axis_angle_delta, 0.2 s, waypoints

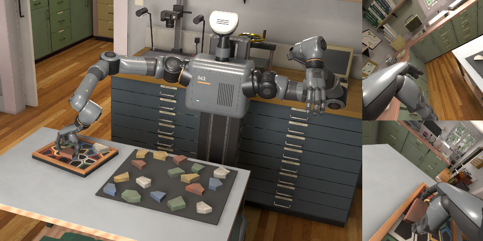R 536 -517 69, 0 -1 -100, -4 -100 1, 39, tips 17 8 124, 27 81 125, 6 45 64, -13 42 57. L 370 400 384, 0 0 -100, -96 -29 0, 96, tips 17 13 122, 29 -106 123, 6 -107 125, -18 -107 121. Base. Camera 1947 373 990, -87 -25 -42, -30 95 6

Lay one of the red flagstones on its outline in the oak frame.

right position: 0.0 -2.1 -0.4; rotation: -0.04 -0.02 -1.00 4.2; gripper: 2.4; thumb: 0.0 0.8 0.0; index: -0.1 -0.7 -0.1; middle: 0.0 0.0 0.0; ring: 0.0 0.0 0.0
left position: 0.0 0.1 0.0
base: 0.0 0.0 -0.1
